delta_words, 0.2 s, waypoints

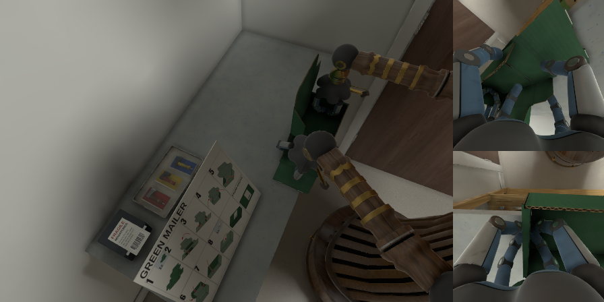R 345 952 746, 3 100 7, -95 5 -31, 9, tips 0 -16 174, 13 3 173, 3 12 172, -12 -5 172. L 215 918 501, 5 92 39, -44 37 -82, 62, tips 0 46 179, 80 0 178, 0 -35 179, -83 0 179. Base. Camera 972, -6 86 50, 100 7 0

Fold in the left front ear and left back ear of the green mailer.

R right 1 down 10 near 2 tipaway 0 close 9t500517489i475498482m497477484r523505484 L right 1 down 1 away 2 tipaway 1 close 13t500489500i500500500m500505500r500500500 B500500500
